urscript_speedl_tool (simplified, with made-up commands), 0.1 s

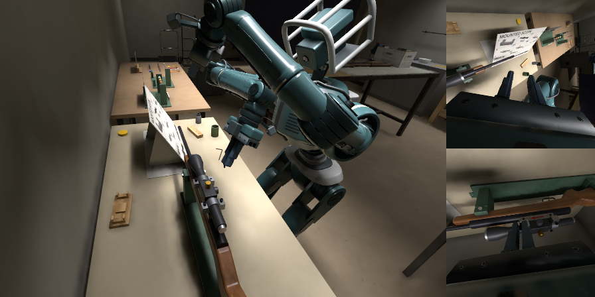R 38 375 504, -39 87 -32, 52 -8 -85, 7. L -72 153 643, -34 71 62, 26 -56 79, 30. Base. Camera 629, 4 55 83, 100 -7 0

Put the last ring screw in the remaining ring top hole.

right: speedl(in_tool([-0.023, 0.013, -0.015, 0.03, -0.11, -0.24]), a=5)
right: rq_move(254)
left: speedl(in_tool([0.000, 0.000, 0.000, 0.00, 0.00, 0.00]), a=5)
left: rq_move(186)
set_base([0.000, 0.000, 0.00])
